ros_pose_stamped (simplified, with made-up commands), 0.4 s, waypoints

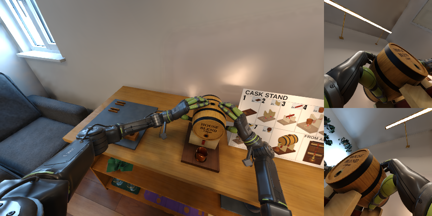R 594 -87 182, 47 88 -10, -3 13 99, 96, tips 8 -25 117, 19 110 122, 4 108 125, -12 101 122, -28 100 105. L 589 -6 187, 40 -90 -19, 5 23 -97, 96, tips 7 26 116, 19 -110 122, 4 -108 125, -13 -102 121, -28 -101 104. Base. Head 18 39. Camera 106 27 574, 74 25 -63, 31 -95 0
right_pose: {position: {x: 0.5935, y: -0.0874, z: 0.1825}, orientation: {x: 0.146, y: 0.728, z: 0.642, w: 0.192}}
right_gripper: {position: 0.0960}
right_thumb: {thumb_x: 0.0078, thumb_y: -0.0250, thumb_z: 0.1168}
right_index: {index_x: 0.0193, index_y: 0.1102, index_z: 0.1223}
right_middle: {middle_x: 0.0040, middle_y: 0.1083, middle_z: 0.1251}
right_ring: {ring_x: -0.0124, ring_y: 0.1012, ring_z: 0.1217}
right_little: {little_x: -0.0279, little_y: 0.0996, little_z: 0.1049}
left_pose: {position: {x: 0.5894, y: -0.0062, z: 0.1874}, orientation: {x: -0.107, y: 0.765, z: -0.610, w: 0.176}}
left_gripper: {position: 0.0960}
left_thumb: {thumb_x: 0.0069, thumb_y: 0.0258, thumb_z: 0.1162}
left_index: {index_x: 0.0193, index_y: -0.1104, index_z: 0.1222}
left_middle: {middle_x: 0.0041, middle_y: -0.1077, middle_z: 0.1245}
left_ring: {ring_x: -0.0125, ring_y: -0.1023, ring_z: 0.1214}
left_little: {little_x: -0.0282, little_y: -0.1014, little_z: 0.1040}
base: {forward: 0.0000, left: 0.0000, turn_left: 0.000}
head: {pan: 0.319, tilt: 0.674}

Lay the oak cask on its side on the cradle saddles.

right_pose: {position: {x: 0.5940, y: -0.1000, z: 0.1838}, orientation: {x: 0.146, y: 0.727, z: 0.642, w: 0.193}}
right_thumb: {thumb_x: 0.0082, thumb_y: -0.0245, thumb_z: 0.1165}
right_index: {index_x: 0.0192, index_y: 0.1101, index_z: 0.1221}
right_middle: {middle_x: 0.0040, middle_y: 0.1069, middle_z: 0.1252}
right_ring: {ring_x: -0.0124, ring_y: 0.1010, ring_z: 0.1217}
right_little: {little_x: -0.0280, little_y: 0.1002, little_z: 0.1049}
left_pose: {position: {x: 0.5908, y: 0.0064, z: 0.1891}, orientation: {x: -0.111, y: 0.763, z: -0.611, w: 0.178}}
left_thumb: {thumb_x: 0.0149, thumb_y: 0.0091, thumb_z: 0.1242}
left_index: {index_x: 0.0211, index_y: -0.1034, index_z: 0.1253}
left_middle: {middle_x: 0.0043, middle_y: -0.1056, middle_z: 0.1252}
left_ring: {ring_x: -0.0125, ring_y: -0.1013, ring_z: 0.1214}
left_little: {little_x: -0.0282, little_y: -0.1020, little_z: 0.1037}
base: {forward: 0.0001, left: 0.0001, turn_left: 0.000}
